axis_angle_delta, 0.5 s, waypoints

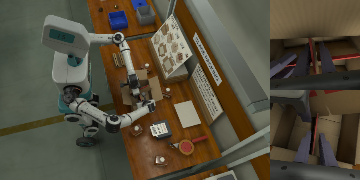R 507 -134 919, -12 55 -83, 98 21 0, 20. L 466 -77 916, 11 2 -99, -21 98 0, 20. Base. Camera 339 -853 2454, 7 47 -88, 100 -7 5

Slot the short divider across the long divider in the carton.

right position: 0.0 0.0 0.0; gripper: 0.0
left position: 0.4 -0.1 5.4; rotation: 0.22 -0.97 0.04 20.8
base: 0.0 0.0 0.0
